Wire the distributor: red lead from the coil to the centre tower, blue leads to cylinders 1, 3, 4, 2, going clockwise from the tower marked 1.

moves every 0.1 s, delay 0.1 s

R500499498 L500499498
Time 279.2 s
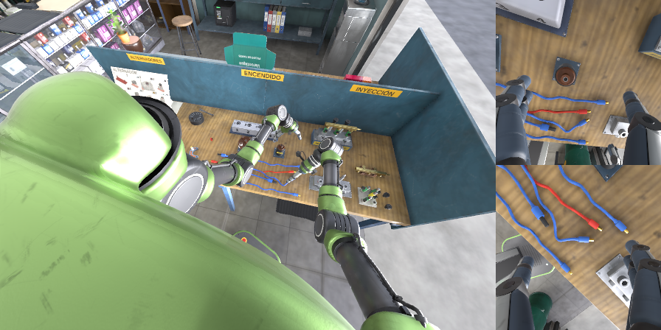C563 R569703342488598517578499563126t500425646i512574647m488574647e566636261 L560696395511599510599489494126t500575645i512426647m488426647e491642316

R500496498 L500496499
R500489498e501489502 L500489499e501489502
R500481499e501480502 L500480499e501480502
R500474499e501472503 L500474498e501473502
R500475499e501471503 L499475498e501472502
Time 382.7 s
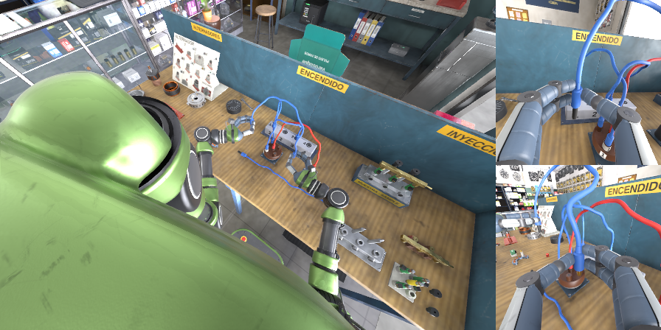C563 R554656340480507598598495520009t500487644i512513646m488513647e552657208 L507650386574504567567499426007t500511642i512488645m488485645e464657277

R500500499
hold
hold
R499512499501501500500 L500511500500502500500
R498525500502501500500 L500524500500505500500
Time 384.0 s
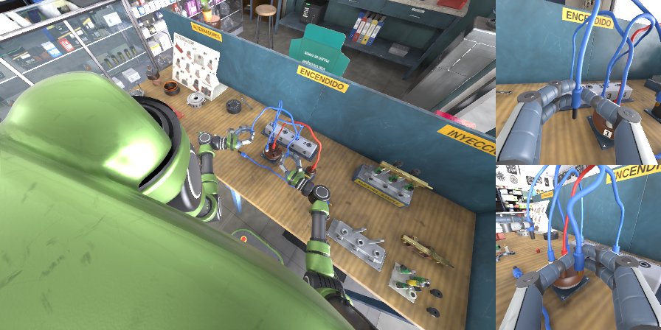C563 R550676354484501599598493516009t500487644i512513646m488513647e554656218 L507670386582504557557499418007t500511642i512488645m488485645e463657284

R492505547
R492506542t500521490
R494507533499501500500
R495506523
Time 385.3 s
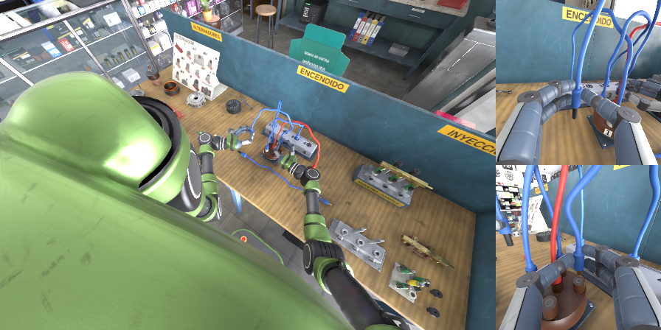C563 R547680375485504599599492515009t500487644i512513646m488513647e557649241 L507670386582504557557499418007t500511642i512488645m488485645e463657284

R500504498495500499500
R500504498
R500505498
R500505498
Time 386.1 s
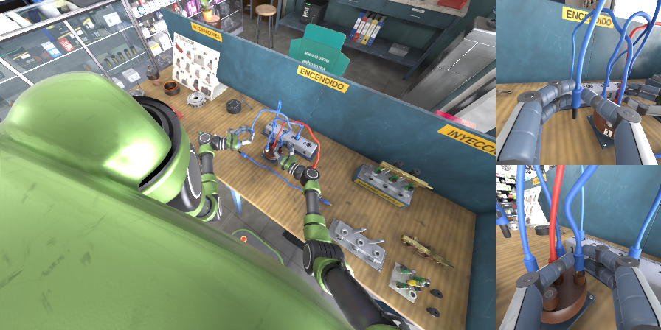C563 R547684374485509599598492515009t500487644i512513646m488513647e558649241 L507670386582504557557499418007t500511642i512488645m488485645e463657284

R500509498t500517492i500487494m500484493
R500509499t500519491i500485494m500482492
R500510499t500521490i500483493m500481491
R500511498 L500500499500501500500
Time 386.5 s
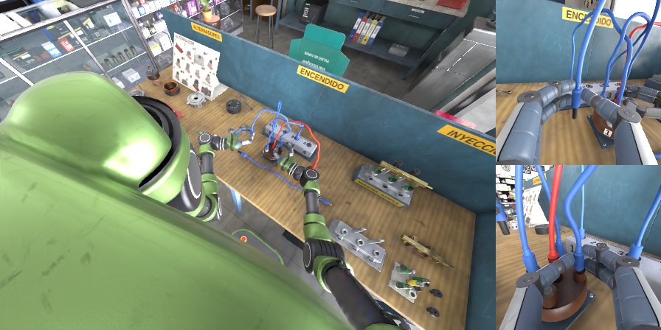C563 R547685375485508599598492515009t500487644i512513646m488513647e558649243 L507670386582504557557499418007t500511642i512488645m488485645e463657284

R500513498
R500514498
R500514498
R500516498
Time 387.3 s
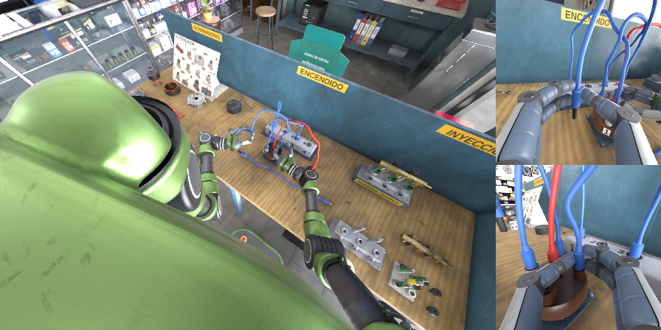C563 R547687376485506599598491515009t500487644i512513646m488513647e559648246 L507670387583504556556499417007t500511642i512488645m488485645e463657286

hold
hold
hold
hold
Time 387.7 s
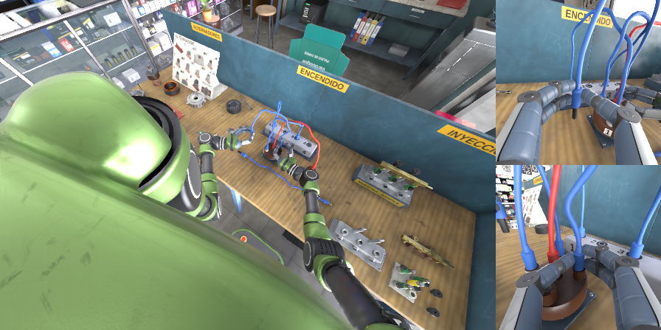C563 R547686375485508599598491516009t500487644i512513646m488513647e558649243 L507670386583504556556499417007t500511642i512488645m488485645e463657285

R500501498499500500500t500520490i500484493m500481492 L507490493503497500500
R500500498t500513494i500490496m500488495 L516479487507495500500
Rt500501499i500499499m500498498 L526465478511492500500
R500499497t500493501i500506500m500505499 L534455473513490499500
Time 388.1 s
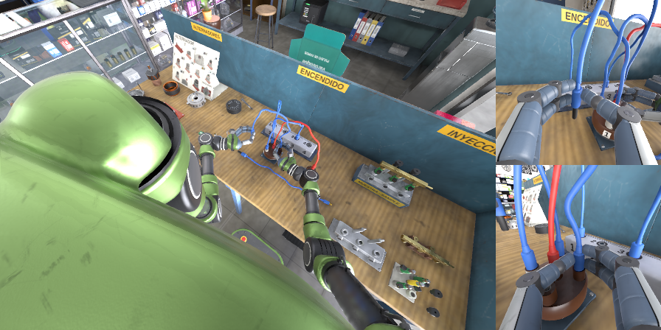C563 R547686374485508599598491516009t500487644i512513646m488513647e558649243 L509668385582503558558501418007t500511642i512488645m488485645e463657282

R501497492499500500500t500492502i500506501m500506500 L537449469513490497500
R503494484499501500500t500492502i500506501 L539447467513491496500
R505490471498503501500t500496501 L540448466511492494500
R506487460496505501500t500499500i500501500m500501500 L541454466509493493500
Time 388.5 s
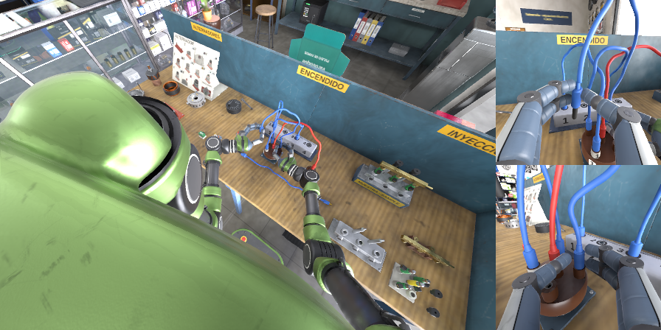C563 R547686373485509598598492515021t500480646i512518647m488518646e557650240 L519653376575493566566510426007t500511642i512488645m488485645e464657266

R508485449494508502500t500501500 L541468465504495493500
R510484442492510503500 L541485465500496494500
R515485437491513504500 L541508465495497496500
R520487436490514504500 L541526466491497498500
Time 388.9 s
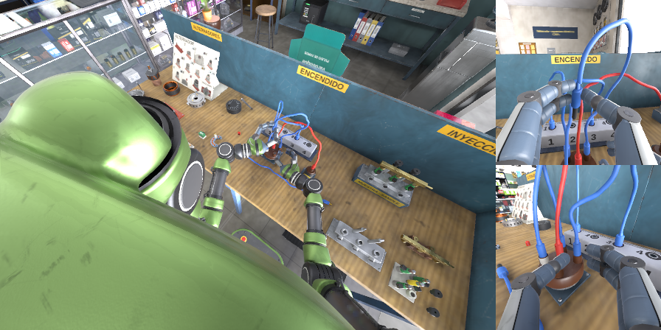C563 R549682359492515599599494509023t500479646i512520647m488519647e554656222 L532641366569484570572510431007t500511642i512488645m488485645e460656256

R530490440489515504500 L541541467489498500500
R540493446488516504500 L540548469488498502500
R550496452488516504500 L540550471489499503500
R557499457488516504500 L540550476490499504500
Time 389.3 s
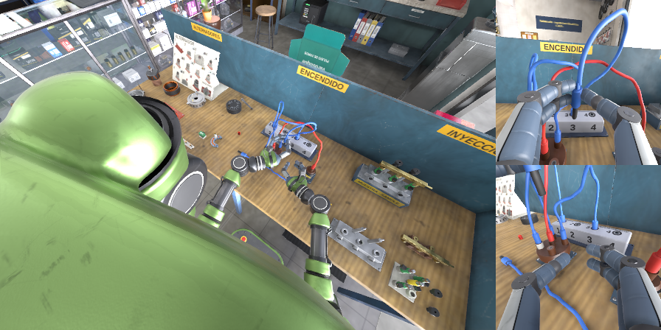C563 R558679340507527596600499493023t500480646i512520647m488519647e550658202 L546652356567490574574502433007t500511642i512488645m488485645e452654252

R561501461489515503500 L541544486493499504500
R563502463489515503500 L541537499495499504500
R564503464488515503500 L541527515
R564503464488515503500 L541520528
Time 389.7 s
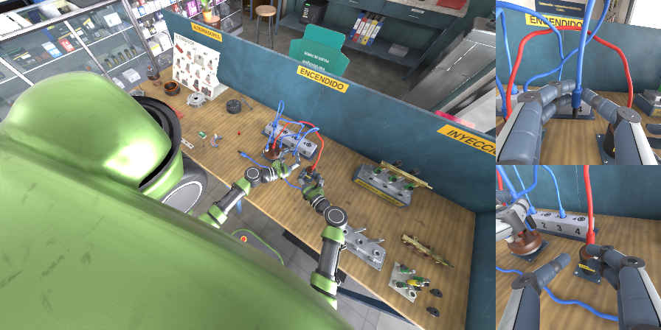C563 R577679326521540589597501477023t500480646i512520647m488519647e546657194 L558666351566500575575499434007t500511642i512488645m488485645e450655258

R565503464488515504500 L541513538
R563503465489515503500 L541509544
R557502469490513503500 L540508545
R547502474492511502500 L538508545499501501500
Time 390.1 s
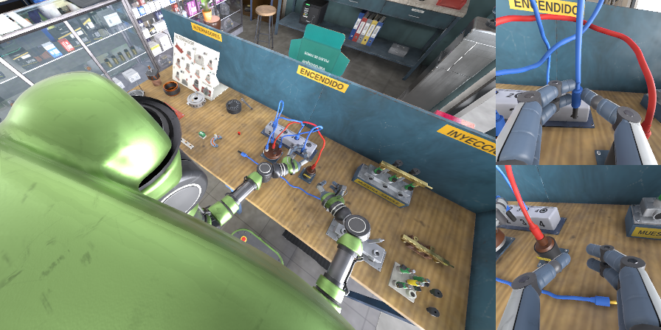C563 R597680314532552579592502462023t500480646i512520647m488519647e543657195 L572672361565501576576499435007t500511642i512488645m488486645e461658270

R530501482494508501500 L534509540
L529511535498500501500
R505499496499502500500 L522512527
L515511519499500501500
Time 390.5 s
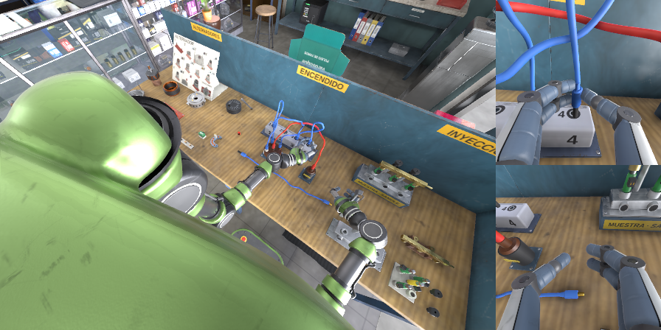C563 R609681307538558572588500452023t500480646i512520647m488519647e543657197 L583675374566502575575499434007t500511642i512488645m488486645e474656283

L508507511
L504504505
hold
hold
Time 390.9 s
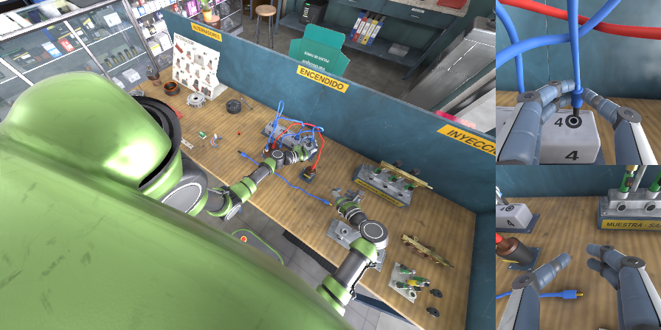C563 R610681307539558571588500452023t500480646i512520647m488519647e543657197 L588678379566503575575499434008t500511643i512487645m488485646e479655289

hold
hold
Lt500488495i500512496m500512495
R499500500 Lt500489496m500511496
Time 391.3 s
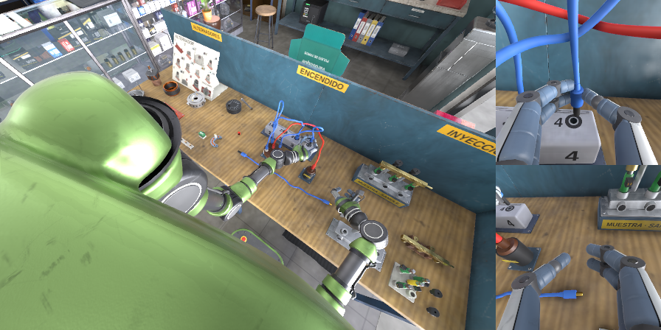C563 R610681307539558571588500452023t500480646i512520647m488519647e543657197 L588679379566503575575499434009t500512643i512487645m488484646e479655289

Li500512496
hold
hold
L500499499500500501500
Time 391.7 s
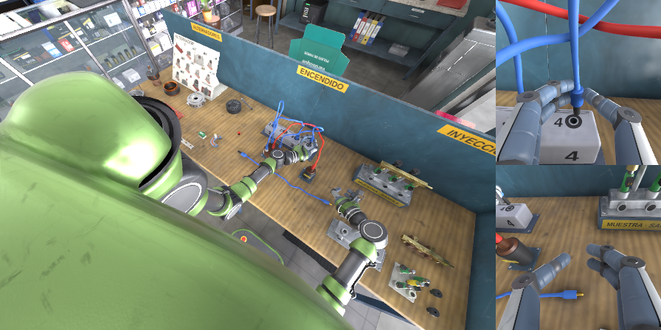C563 R610681307539558571588500452023t500480646i512520647m488519647e543657197 L588679379566503575575499434011t500513644i512486646m488483647e479655289

L500500499498500505500
L500500499497500509500
L499501499496500513500
L499502499495500513500
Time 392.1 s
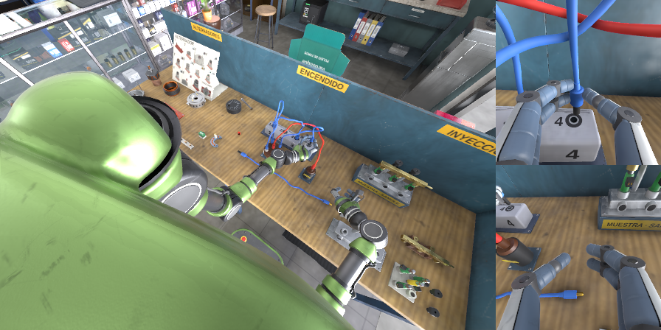C563 R610681307539558571588500452023t500480646i512520647m488519647e543657197 L588679379566507575575501434012t500513644i512486646m488483647e479655288

L498502499496500510500
L499503500
L499504500
L499506500
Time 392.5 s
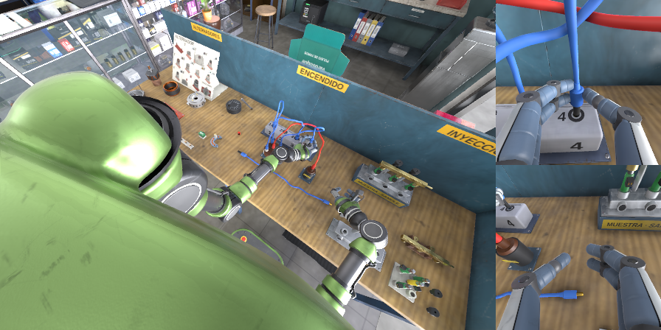C563 R610681307539558571588500452023t500480646i512520647m488519647e543657197 L588680379564517575575507434012t500513644i512486646m488483647e479655288

L500507500
L500507499
L500507499
L499508499
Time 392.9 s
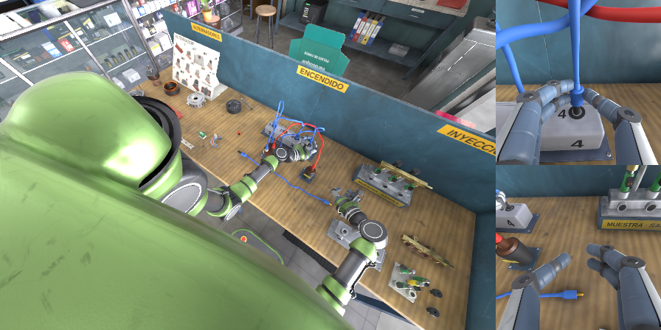C563 R610681307539558571588500452023t500480646i512520647m488519647e543657197 L588682379564518575575508434012t500513644i512486646m488483647e479655288

L499508499
L499508499
L499508499t500486493i500513495m500513494
L499509499t500483492i500515494m500515494
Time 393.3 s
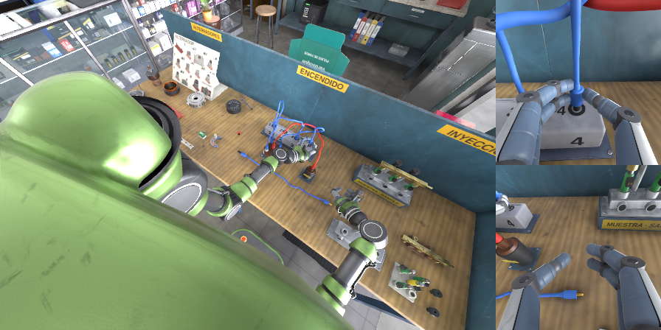C563 R610681307539558572588500452023t500480646i512520647m488519647e543657197 L588684379564517575575508434012t500513644i512486646m488483647e479655289

L499510499t500481491i500517493m500517493
L499511499i500518493m500518493
L499511499t500481491
L499512499
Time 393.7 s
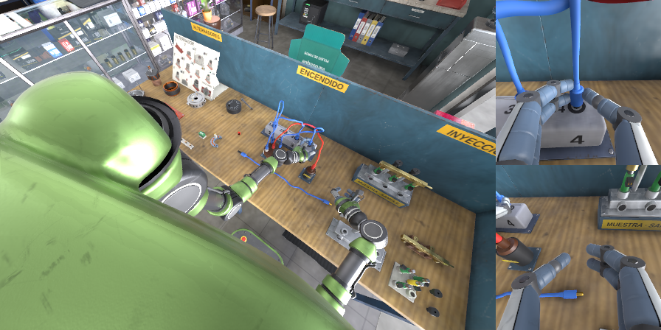C563 R610681307539558572588500452023t500480646i512520647m488519647e543657197 L588686379564517575575508434011t500513644i512486646m488483647e480655289

L499514499499500501500
L499514499
L498514498
L498513498
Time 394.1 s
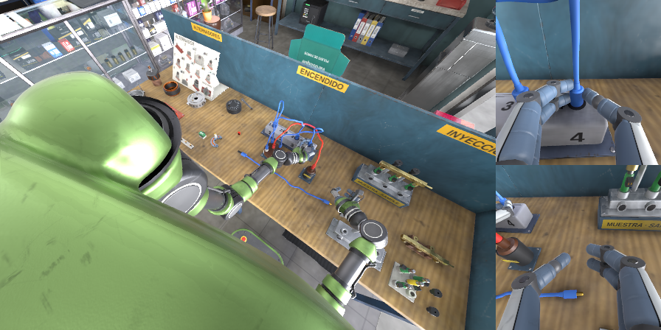C563 R610681307539558572588500452023t500480646i512520647m488519647e544657198 L588688380564517575575508434011t500513644i512486646m488483647e481655290

L498515498
L498517498
L498519498
L500501501500500500500
